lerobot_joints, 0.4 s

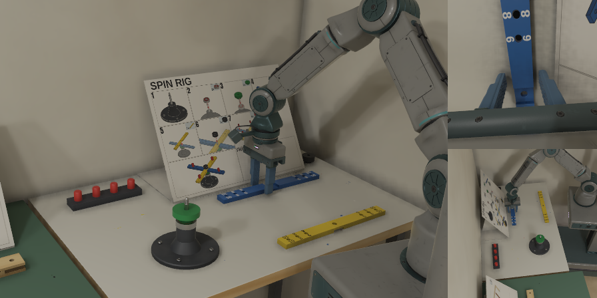R joints 7 46 28 99 -30 43 -66, 579 113 18, 0 -1 -100, 98 20 0, 46. Torso joints 484. Camera -607 749 641, 85 -38 -37, -39 -92 5
{"j1.pos": 7.4, "j2.pos": 45.6, "j3.pos": 27.6, "j4.pos": 99.0, "j5.pos": -29.9, "j6.pos": 43.1, "j7.pos": -66.0, "grip.pos": 42, "t1.pos": 484.2}

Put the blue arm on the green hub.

{"j1.pos": 7.6, "j2.pos": 46.0, "j3.pos": 27.6, "j4.pos": 99.3, "j5.pos": -30.0, "j6.pos": 42.2, "j7.pos": -66.0, "grip.pos": 6, "t1.pos": 484.2}
